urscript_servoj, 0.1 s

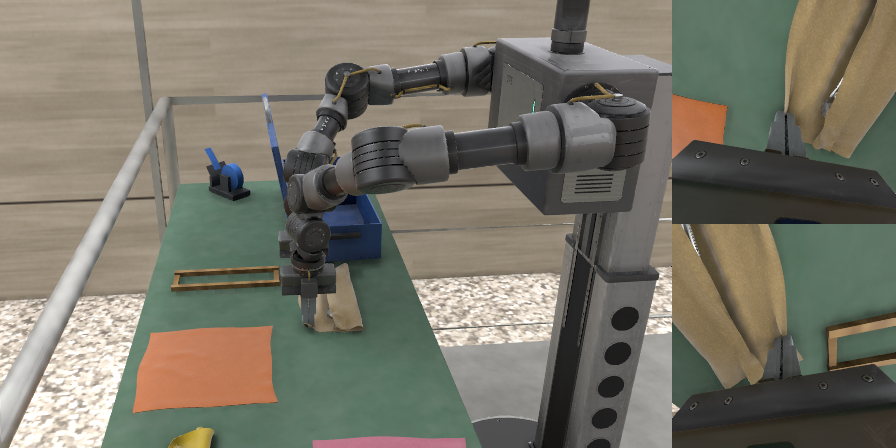R joints 87 2 -125 70 -61 6 71, 562 -118 14, 0 -11 -99, 100 0 0, 1. L joints 86 -1 -124 68 -56 8 72, 564 59 13, 1 -1 -100, -100 0 -1, 2. Torso joints 779. Base. Camera 637 1274 786, -10 -91 -41, -99 11 0
servoj([1.5108, 0.0430, -2.1808, 1.2285, -1.0709, 0.0987, 1.2399]) # right
rq_move(253) # right
servoj([1.4976, -0.0173, -2.1613, 1.1805, -0.9841, 0.1343, 1.2594]) # left
rq_move(251) # left
set_torso([0.779])
set_base([0.000, 0.000, 0.0000])

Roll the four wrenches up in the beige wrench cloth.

servoj([1.5093, 0.0420, -2.1826, 1.2246, -1.0725, 0.1016, 1.2373]) # right
rq_move(255) # right
servoj([1.4961, -0.0195, -2.1623, 1.1769, -0.9872, 0.1380, 1.2590]) # left
rq_move(255) # left
set_base([0.000, 0.000, -0.0005])
